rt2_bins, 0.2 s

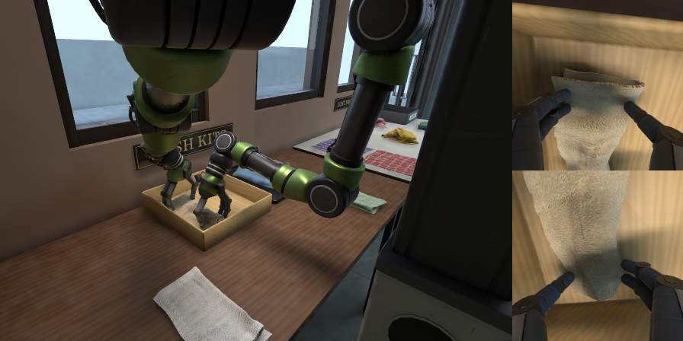R 481 -140 35, 1 0 -100, -1 -100 0, 67, tips 0 -42 145, 12 41 147, -12 41 147. L 645 -140 31, 0 0 -100, -2 -100 0, 75, tips 0 46 145, 12 -46 146, -12 -46 146. Base. Camera -102 370 546, 58 -71 -41, -76 -64 4

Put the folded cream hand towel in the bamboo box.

0 128 128 128 128 128 128 120 128 128 128 128 128 128 128 128 128 128 128 128 128 128 128 90 128 126 128 128 131 128 128 131 128 128 128 128
